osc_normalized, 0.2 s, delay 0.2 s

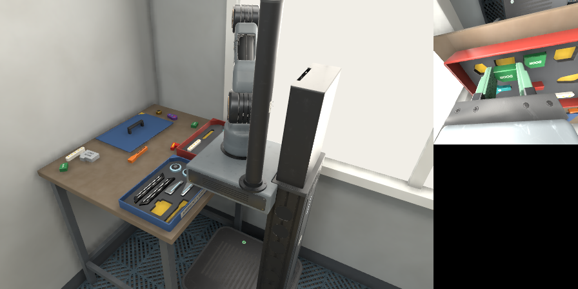R 192 -236 883, 0 0 -100, 0 100 0, 39. Base. Camera -313 856 1606, 41 -73 -55, -87 -50 1

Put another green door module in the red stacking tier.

[0.000, -0.002, -0.054, 0.000, 0.000, 0.000, 0.37, 0.000, 0.000, 0.000]
